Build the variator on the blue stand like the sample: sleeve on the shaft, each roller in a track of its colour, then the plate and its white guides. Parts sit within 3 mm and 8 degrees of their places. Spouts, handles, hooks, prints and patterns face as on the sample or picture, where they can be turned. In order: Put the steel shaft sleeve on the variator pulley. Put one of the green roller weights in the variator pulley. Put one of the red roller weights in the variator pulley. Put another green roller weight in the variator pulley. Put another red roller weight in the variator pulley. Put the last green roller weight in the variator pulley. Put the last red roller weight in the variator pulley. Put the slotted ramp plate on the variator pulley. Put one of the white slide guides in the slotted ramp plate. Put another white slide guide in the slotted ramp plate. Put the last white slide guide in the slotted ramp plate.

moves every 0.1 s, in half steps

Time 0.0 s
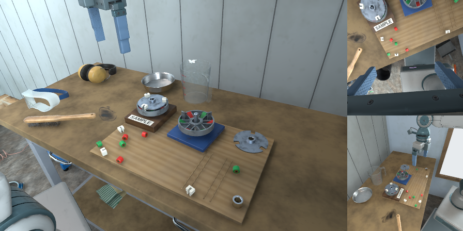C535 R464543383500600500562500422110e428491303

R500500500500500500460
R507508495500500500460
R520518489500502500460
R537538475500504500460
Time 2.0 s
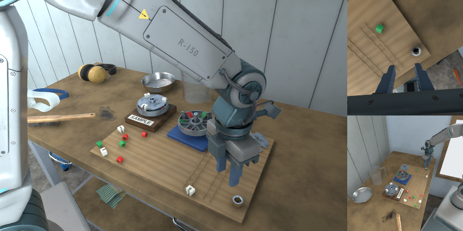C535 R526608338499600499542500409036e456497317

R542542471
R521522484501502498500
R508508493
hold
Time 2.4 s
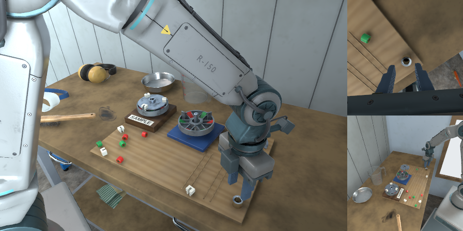C535 R530612335500600500541500409036e463499319

hold
hold
R500502500
R500510500
R503520499
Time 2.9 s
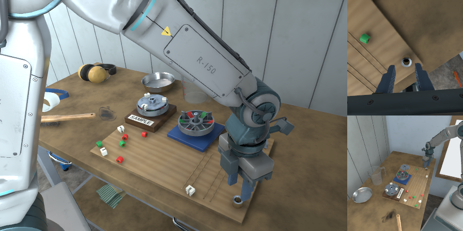C535 R530614335500600500541500409036e463499319

R504534498
R502542497
R501536498
R500524500
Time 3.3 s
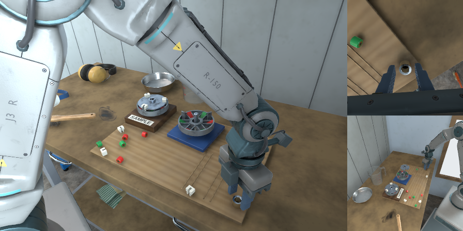C535 R531621334500600500541500409036e468502321

R500512500
R500506500
hold
hold
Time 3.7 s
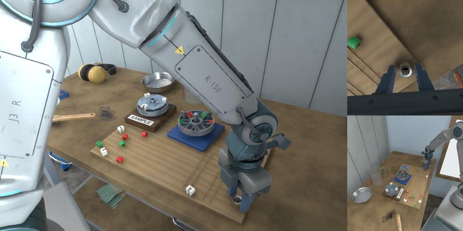C535 R531622334500600500541500409036e469502321

R500500500500500500483
hold
hold
hold
R500498500
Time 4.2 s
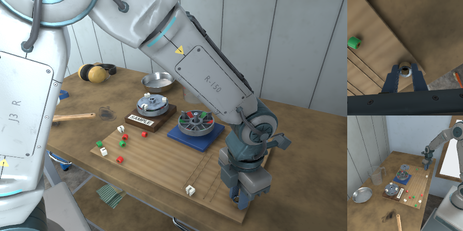C535 R531622334500600500541500409022e469502321

R500494500
R501490503
R498482511
R493472524
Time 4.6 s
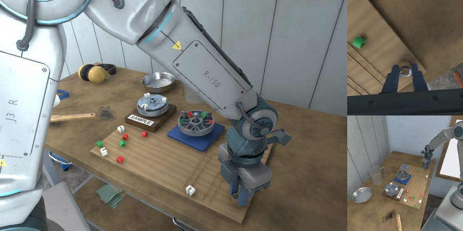C535 R531620336500600500541500409022e467502321

R486468548
R480468570
R476470590
R474470601
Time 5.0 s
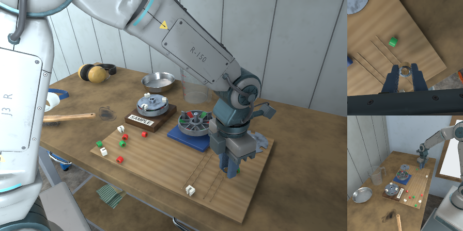C535 R526613352500600499541499409022e462500324

R471470606
R471470606
R472468604
R472470604
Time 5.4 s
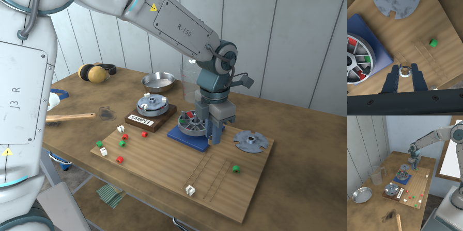C535 R520606375500600499541499409022e459501330

R471470606
R472472604
R475478594
R479486580
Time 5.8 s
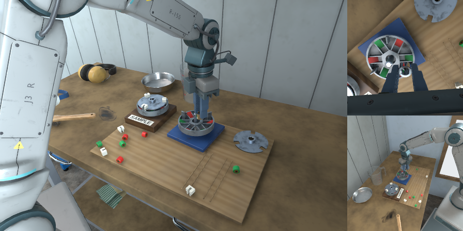C535 R515601396500600499541499409022e458504339

R486494556
R490498533
R495500516
hold
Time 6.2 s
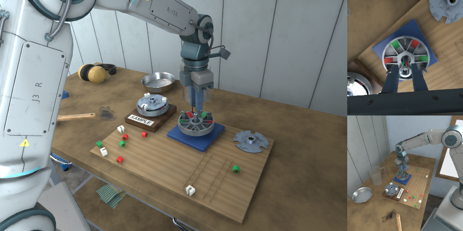C535 R513600403500600500541499409022e458506343

hold
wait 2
R499504497
R500508496
R499512497
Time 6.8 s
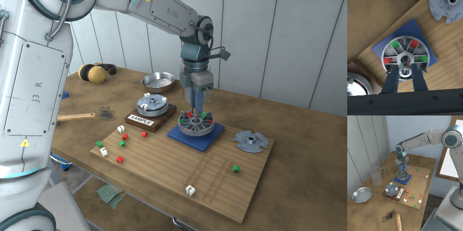C535 R513601402500600500541500409022e458506343

R500516500
R500520500
R500524500
R500530500
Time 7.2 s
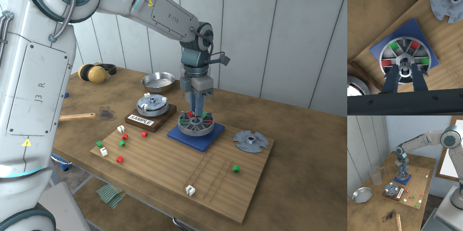C535 R513605402500600500541500409022e459507344

R500530500
R500528500
R500524500
R500516500
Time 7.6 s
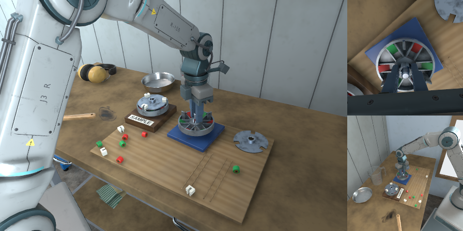C535 R513612402500600500541500409022e461509346

R500510500
hold
hold
R500504500500500500510
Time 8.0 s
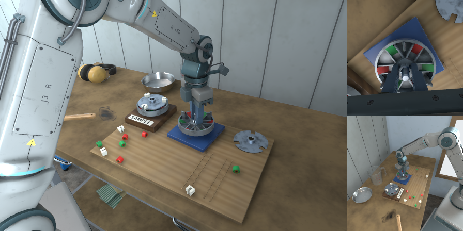C535 R513613402500600500541500409022e461509347

R500504500500500500507
hold
hold
R499500502
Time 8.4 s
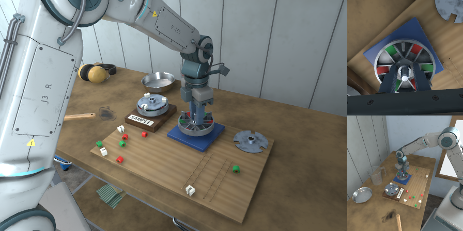C535 R513613402500600500541500409029e461509346

R499480502
R502456501
R507444488500504500500
R512450475500510500500
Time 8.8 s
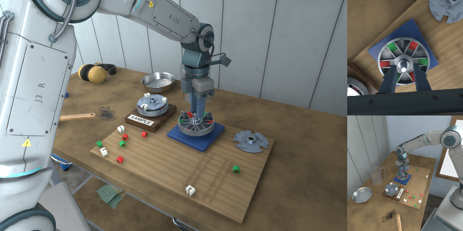C535 R514604401500600500539500408029e459507344

R523470456500518500500
R533490438500524500497
R537506429500526500500
R537514429500528500500
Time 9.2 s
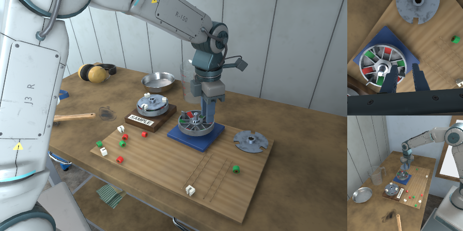C535 R520602388500600500522500403026e459504338

R536526431500528500500
R537536432500526500500
R536542431498526499500
R536542431498528499500
